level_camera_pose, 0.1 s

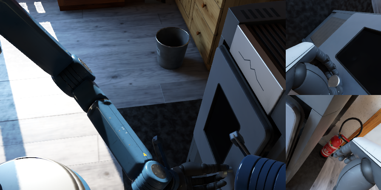R 318 640 215, 0 100 0, 99 0 16, 136, tips 21 -15 175, 30 148 177, 6 149 178, -18 150 173, -40 147 146. L 264 812 407, 99 0 17, 4 -97 -23, 29, tips 22 -41 176, 30 -90 178, 6 -91 178, -18 -84 173, -39 -87 155. Camera 1431, 1 74 67, 100 -2 0
R579660304500600500599500516136t500500500i500500500m500500500r500500500l500500500 L566703352599500517504403477029t500500500i500500500m500500500r500500500l500500500

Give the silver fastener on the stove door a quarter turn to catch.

L566704352599501517501400498014t502464487i498520493m500511495
